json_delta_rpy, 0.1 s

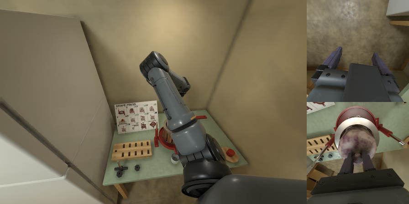R 40 -654 1052, -3 19 -98, -98 -19 -1, 29. L 350 160 851, 0 0 -100, 0 -100 0, 94. Base. Head -85 37. Camera 167 -86 1624, 6 -80 -60, -100 -8 0

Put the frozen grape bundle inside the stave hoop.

{"right": {"position": {"x": 0.0, "y": 0.3, "z": -14.1}, "grip": 0.01}}
